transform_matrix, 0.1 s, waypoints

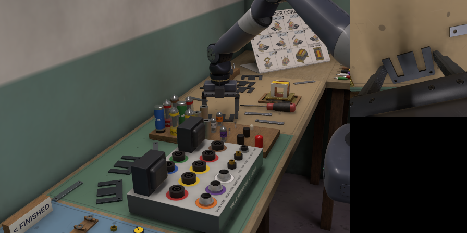R 568 -258 812, 1 0 -100, -96 -27 -1, 99. Base. Camera 91 951 1329, 45 -82 -37, -89 -46 -7
matrix: 0.275 -0.962 0.005 0.568 -0.962 -0.275 0.001 -0.258 0.001 -0.005 -1.000 0.812; gripper: 0.099
base: 0.000 0.000 0.000

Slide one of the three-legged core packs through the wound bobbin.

matrix: 0.266 -0.964 0.007 0.569 -0.964 -0.266 -0.001 -0.257 0.003 -0.006 -1.000 0.812; gripper: 0.086
base: 0.000 0.000 0.002
